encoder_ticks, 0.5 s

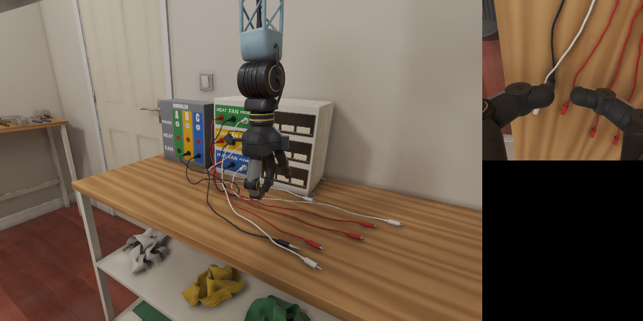R joints 3 61 -5 121 5 -2 -16, 540 -92 942, 0 -8 -100, 100 9 -1, 16, tips 0 -21 158, 30 125 156, 0 18 160, -30 123 159. Torso joints 835. Camera 39 -326 1222, 81 49 -33, 53 -85 3
2083,2743,1989,3424,2109,2022,1865,16,0,-21,158,30,125,156,0,18,160,-30,123,159,835

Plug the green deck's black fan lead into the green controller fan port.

2180,2824,1995,3376,2061,1978,1830,16,0,-21,158,30,126,156,0,18,160,-30,125,156,835
